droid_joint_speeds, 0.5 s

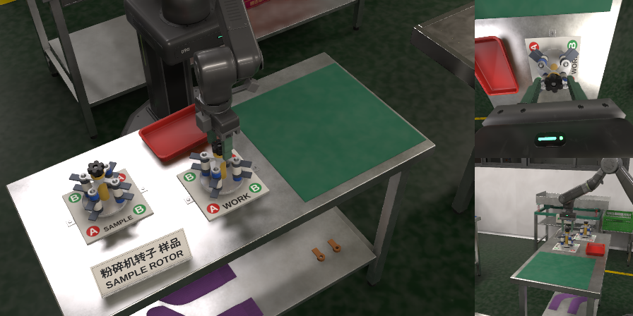R joints 16 54 65 0 61 73, 628 -226 845, 0 0 -100, 100 2 0, 54. Torso joints 413. Base. Camera 1450 -664 1802, -59 35 -73, 54 84 -3

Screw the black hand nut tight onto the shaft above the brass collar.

[0.00, -0.18, -0.10, 0.00, 0.28, 0.00, 0.51, 0.000, 0.000, 0.000, 0.000]
